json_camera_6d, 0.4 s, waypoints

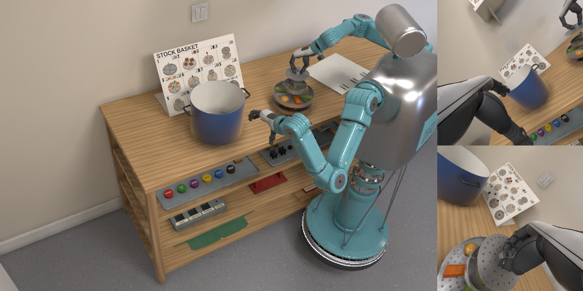R 371 -351 1919, -3 71 71, -87 -37 33, 14, tips 15 31 124, 24 61 125, 6 60 125. L 163 -60 1539, -23 47 85, 54 79 -28, 96, tips 15 12 123, 21 -106 124, 4 -106 125. Base. Camera 2128, 3 -71 -70
{"right": {"position": [0.371, -0.351, 1.919], "rotation": [-0.494, 0.603, -0.626, -0.869, -0.369, 0.331], "gripper": 0.014, "thumb": [0.015, 0.031, 0.124], "index": [0.024, 0.061, 0.125], "middle": [0.006, 0.060, 0.125]}, "left": {"position": [0.163, -0.060, 1.539], "rotation": [0.806, -0.398, 0.438, 0.544, 0.790, -0.284], "gripper": 0.096, "thumb": [0.015, 0.012, 0.123], "index": [0.021, -0.106, 0.124], "middle": [0.004, -0.106, 0.125]}, "base": [0.000, 0.000, 0.000]}

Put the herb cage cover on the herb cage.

{"right": {"position": [0.370, -0.339, 1.928], "rotation": [-0.498, 0.602, -0.624, -0.866, -0.373, 0.331], "gripper": 0.000, "thumb": [0.016, 0.043, 0.121], "index": [0.023, 0.054, 0.122], "middle": [0.006, 0.054, 0.122]}, "left": {"position": [0.163, -0.060, 1.539], "rotation": [0.805, -0.399, 0.438, 0.546, 0.787, -0.287], "gripper": 0.096, "thumb": [0.015, 0.012, 0.123], "index": [0.021, -0.106, 0.124], "middle": [0.004, -0.106, 0.125]}, "base": [0.000, 0.000, 0.000]}
